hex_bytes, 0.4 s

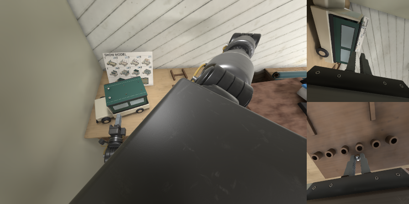R 359 752 338, 0 100 0, 100 0 8, 15. L -203 572 260, -7 7 100, -3 -100 7, 13. Base. Head -52 57. Camera 788, 0 84 54, 100 0 0

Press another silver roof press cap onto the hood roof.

8956814E9800800800FFF800800800800800800E24800800800800800
